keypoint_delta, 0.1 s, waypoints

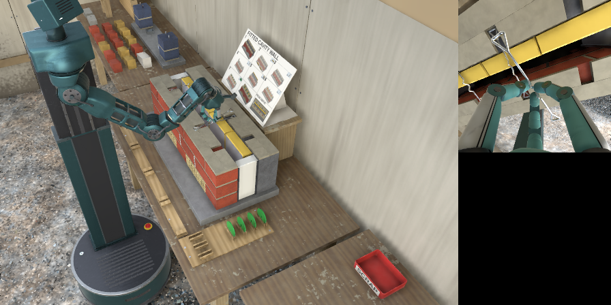R -63 1149 1443, 3 99 12, -42 12 -90, 10, tips 0 -16 153, 6 4 151, -14 8 153. Base. Camera 2245, 0 68 73, 100 0 0

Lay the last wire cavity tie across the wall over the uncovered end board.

R546497476495505478497500487t500504498i482489487m505497498 B500500500
